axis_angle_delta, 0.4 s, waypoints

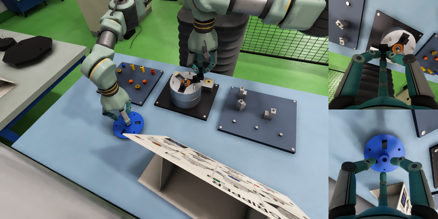R 678 -176 61, 0 0 -100, -49 87 0, 39, tips 0 -28 147, 24 14 147, -24 14 147. L 450 51 172, 0 0 -100, 79 -62 0, 9, tips 0 13 146, 12 -6 146, -9 -5 144. Base. Camera 937 171 590, -52 -32 -79, -41 91 -10

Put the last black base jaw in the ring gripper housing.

right position: 0.0 0.0 0.0; gripper: 4.0; thumb: 0.0 0.0 0.0; index: 0.0 0.0 0.0; middle: 0.0 0.0 0.0
left position: -1.3 -7.3 2.4; rotation: -0.01 0.00 1.00 29.7; gripper: 0.0; thumb: 0.0 -1.2 -0.6; index: -1.3 1.1 -0.9; middle: 1.0 0.6 -0.6
base: 0.0 0.0 0.0
